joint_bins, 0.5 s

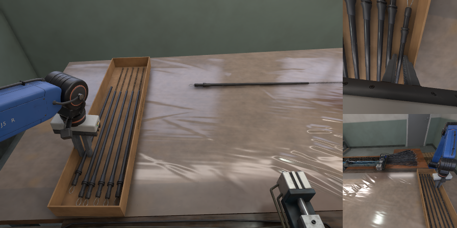R joints 24 10 99 7 74 -24, 840 -290 21, 1 12 -99, 4 99 13, 17. Camera 363 -618 634, 73 3 -68, -1 -100 -5

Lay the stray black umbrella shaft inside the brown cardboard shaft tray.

131 126 101 127 157 129 34
